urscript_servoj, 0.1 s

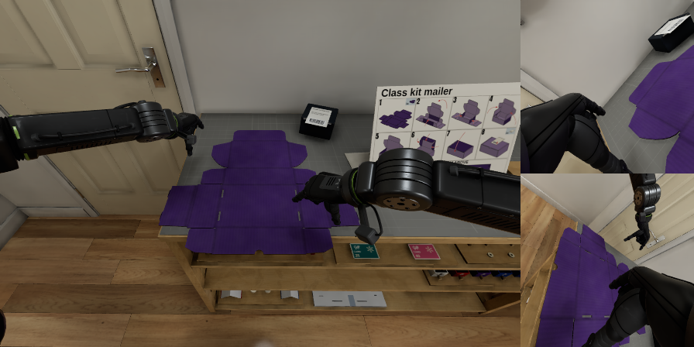R joints 83 54 -86 133 65 -56 19, 423 -78 128, 16 -3 -99, 47 88 4, 60, tips 13 -11 103, 13 88 104, 5 36 62, -8 33 56, -18 32 50. L joints 102 53 -115 97 46 -37 64, 643 252 122, 27 -1 -96, -95 13 -27, 60, tips 13 11 103, 13 -88 104, 5 -36 62, -8 -34 55, -18 -33 50. Torso joints 678. Base. Head 6 46. Camera 134 9 529, 69 7 -72, 11 -99 0
servoj([1.4413, 0.9496, -1.4937, 2.3210, 1.1301, -0.9838, 0.3393]) # right
rq_move(65) # right
set_thumb([0.013, -0.011, 0.103]) # right
set_index([0.013, 0.088, 0.104]) # right
set_middle([0.005, 0.036, 0.062]) # right
set_ring([-0.008, 0.033, 0.056]) # right
set_little([-0.018, 0.032, 0.050]) # right
servoj([1.7776, 0.9299, -2.0152, 1.6902, 0.8082, -0.6499, 1.1094]) # left
rq_move(66) # left
set_thumb([0.013, 0.011, 0.103]) # left
set_index([0.013, -0.088, 0.104]) # left
set_middle([0.005, -0.036, 0.062]) # left
set_ring([-0.008, -0.034, 0.055]) # left
set_little([-0.018, -0.033, 0.050]) # left
set_torso([0.678])
set_base([0.000, 0.000, 0.0000])
set_head([0.1053, 0.8032])

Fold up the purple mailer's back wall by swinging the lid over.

servoj([1.4227, 0.8446, -1.5218, 2.3114, 1.1084, -0.9543, 0.2266]) # right
set_thumb([0.013, -0.010, 0.103]) # right
set_index([0.012, 0.089, 0.104]) # right
servoj([1.6441, 0.8087, -1.9335, 1.4314, 0.6435, -0.6117, 1.2659]) # left
rq_move(65) # left
set_thumb([0.013, 0.010, 0.103]) # left
set_index([0.012, -0.089, 0.104]) # left
set_base([0.000, 0.000, 0.0001])
